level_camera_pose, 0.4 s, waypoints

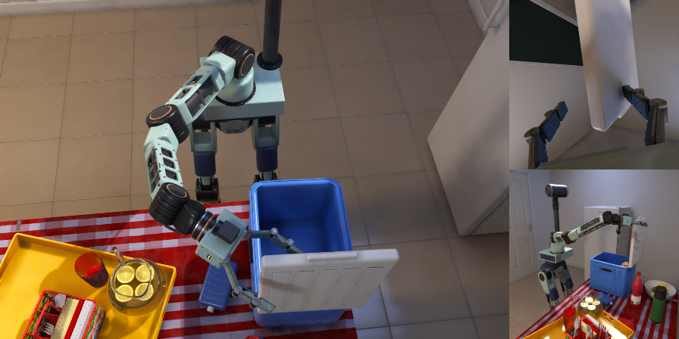R 79 967 305, 84 21 -50, 48 13 86, 120. Camera 1602, 2 86 50, 100 -2 0
R520742326584521450548513586120

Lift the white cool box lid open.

R520742324584521449550510586120
